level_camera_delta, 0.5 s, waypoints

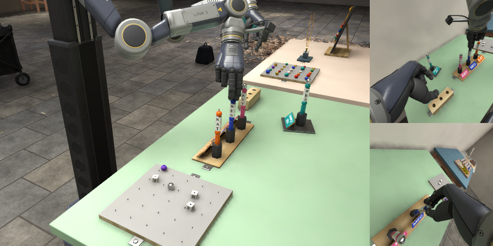R 138 339 820, 0 100 0, -13 0 -99, 7, tips 15 35 125, 24 58 126, 6 57 126, -10 42 56, -22 41 51. L 242 282 1130, -21 91 -36, -63 15 76, 18, tips 15 -23 124, 15 -71 126, 6 -43 74, -10 -40 66, -21 -39 59. Base. Camera 487, 0 47 88, 100 0 0

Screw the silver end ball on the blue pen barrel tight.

R498501500500416500515t500493500i500507500m500508499r500499502l500499504 L500500500500500500501t500500500i500501499m500500500r500500500l500500500 B500500500
